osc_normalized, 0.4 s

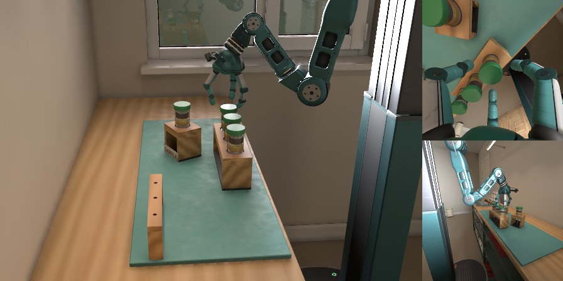R 384 -96 206, 1 0 -100, -99 -12 -1, 77, tips 0 -48 152, 40 23 152, -41 23 152. Base. Camera 599 1333 703, -10 -91 -40, -99 11 0

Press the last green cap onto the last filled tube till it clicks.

[0.095, -0.524, 0.273, -0.092, -0.124, 0.000, -0.21, 0.000, -0.006, 0.007, 0.000, 0.000, 0.000, 0.000, 0.000, 0.000, 0.000, 0.000, 0.000]
